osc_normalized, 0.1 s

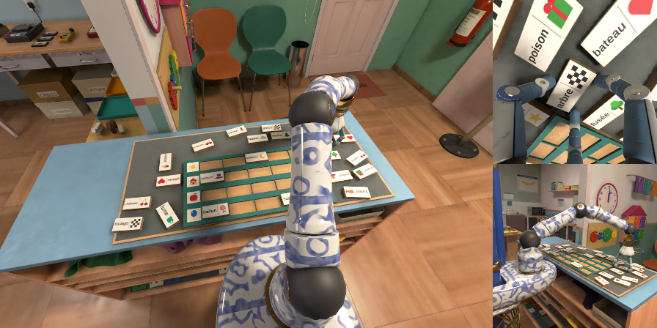R 565 -288 30, 0 1 -100, -100 -7 0, 66, tips 0 -41 147, 36 21 147, -36 21 147. Base. Camera 14 138 663, 61 -11 -79, -18 -98 0

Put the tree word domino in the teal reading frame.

[0.000, 0.000, 0.000, 0.000, 0.000, 0.000, 0.07, 0.000, 0.000, 0.000, 0.000, 0.000, 0.000, 0.000, 0.000, 0.000, 0.000, 0.000, 0.000]
